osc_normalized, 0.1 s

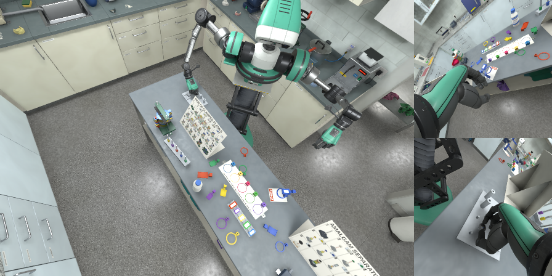R 113 -418 17, 0 -1 -100, 63 77 -1, 8, tips 18 30 107, 18 62 108, 6 44 67, -10 41 61, -21 40 55. L 467 401 322, 0 0 -100, -92 39 0, 18, tips 15 -31 124, 23 -64 125, 6 -63 125, -10 -40 66, -22 -39 59. Base. Camera 1100 -162 1214, -46 -3 -88, -27 96 10

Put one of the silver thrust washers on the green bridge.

[0.075, -0.040, 0.069, 0.000, 0.000, 0.000, 1.00, 0.001, 0.010, -0.002, 0.001, -0.006, -0.004, 0.000, 0.006, -0.008, 0.000, 0.000, 0.000, -0.001, 0.003, -0.006, 0.000, 0.000, 0.000, 0.000, 0.000, 0.000, 0.63, 0.000, 0.000, 0.000, 0.000, 0.000, 0.000, 0.000, 0.000, 0.000, 0.000, 0.000, 0.000, 0.000, 0.000, 0.000, 0.000, 0.000, 0.000]
